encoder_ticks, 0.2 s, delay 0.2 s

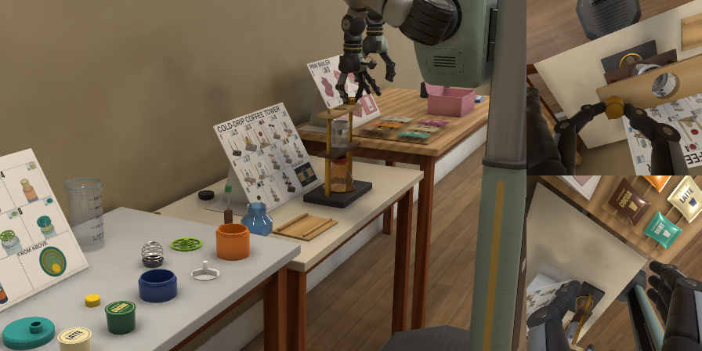R joints 134 65 -135 114 -79 14 -84, 450 -397 330, -1 0 -100, -79 -62 0, 100, tips 0 -59 145, 23 58 147, 0 58 147, -23 57 147. L joints 116 -8 -111 99 -63 21 83, 413 -110 305, 0 1 -100, 41 91 1, 22, tips 0 21 145, 23 -101 131, 0 -19 146, -23 -100 131. Torso joints 792. Base. Camera -481 2008 732, 48 -83 -29, -87 -50 -1
3567,2787,511,3350,1148,2205,1088,100,0,-59,145,23,58,147,0,58,147,-23,57,147,3363,1952,786,3170,1336,2289,2997,22,0,21,145,23,-101,131,0,-19,146,-23,-100,131,792,0,0,2048

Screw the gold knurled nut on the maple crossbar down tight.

3568,2787,512,3351,1147,2205,1089,100,0,-59,145,23,58,147,0,58,147,-23,58,147,3430,1932,723,3188,1438,2330,2470,6,0,-3,133,23,-90,139,0,17,127,-23,-91,139,792,0,0,2048
